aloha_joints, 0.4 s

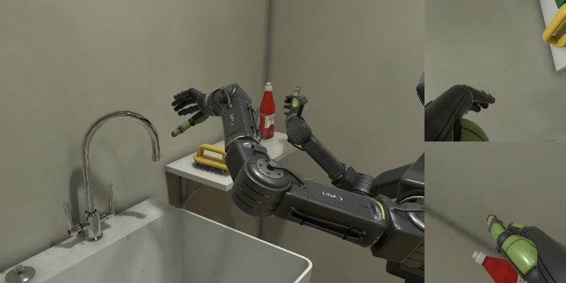R joints 51 14 -22 93 125 78 -39, 649 -322 1140, 96 -22 18, -23 -97 4, 0, tips 64 96 80, 23 81 105, 5 84 111, -13 79 106, -32 69 91. L joints 115 40 -90 86 59 -50 -7, 672 193 1177, 76 36 -55, -56 79 -24, 96, tips 15 12 123, 21 -106 124, 4 -106 125, -13 -107 122, -28 -104 102. Torso joints 317. Camera -94 1032 1520, 58 -75 -33, -79 -61 0
[2.003, 0.705, -1.573, 1.508, 1.029, -0.868, -0.131, 1.00, 0.015, 0.012, 0.123, 0.021, -0.106, 0.124, 0.004, -0.106, 0.125, -0.013, -0.107, 0.122, -0.028, -0.104, 0.102, 0.893, 0.238, -0.391, 1.629, 2.184, 1.364, -0.676, 0.00, 0.064, 0.096, 0.080, 0.023, 0.081, 0.105, 0.005, 0.084, 0.111, -0.013, 0.079, 0.106, -0.032, 0.069, 0.091, 0.317]

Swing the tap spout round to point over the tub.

[2.011, 0.701, -1.574, 1.498, 1.040, -0.870, -0.139, 1.00, 0.015, 0.012, 0.123, 0.021, -0.106, 0.124, 0.004, -0.106, 0.125, -0.013, -0.107, 0.122, -0.028, -0.104, 0.102, 0.904, 0.237, -0.389, 1.626, 2.188, 1.365, -0.685, 0.00, 0.064, 0.096, 0.080, 0.023, 0.081, 0.106, 0.005, 0.084, 0.111, -0.014, 0.079, 0.106, -0.032, 0.068, 0.091, 0.274]
